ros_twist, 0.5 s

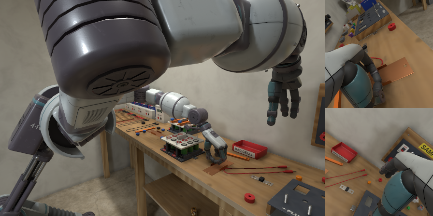R 582 -636 312, 0 0 -100, 100 0 0, 119, tips 21 -14 152, 30 130 154, 6 130 155. L 641 -366 10, 1 -5 -100, -7 100 -5, 0, tips 25 -44 132, 29 -61 134, 9 -55 83. Base. Camera -54 -834 464, 60 77 -20, 78 -62 -3

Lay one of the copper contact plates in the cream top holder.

right_twist: {linear: {x: 0.000, y: 0.000, z: 0.000}, angular: {x: 0.00, y: 0.00, z: 0.00}}
right_gripper: {position: 0.119}
right_thumb: {thumb_x: 0.000, thumb_y: 0.000, thumb_z: 0.000}
right_index: {index_x: 0.000, index_y: 0.000, index_z: 0.000}
right_middle: {middle_x: 0.000, middle_y: 0.000, middle_z: 0.000}
left_twist: {linear: {x: 0.000, y: 0.000, z: 0.000}, angular: {x: 0.00, y: 0.00, z: 0.00}}
left_gripper: {position: 0.009}
left_thumb: {thumb_x: 0.000, thumb_y: 0.022, thumb_z: 0.003}
left_index: {index_x: -0.004, index_y: -0.033, index_z: 0.004}
left_middle: {middle_x: 0.000, middle_y: 0.000, middle_z: 0.013}
cmd_vel: {linear: {x: 0.000, y: 0.000}, angular: {z: 0.000}}
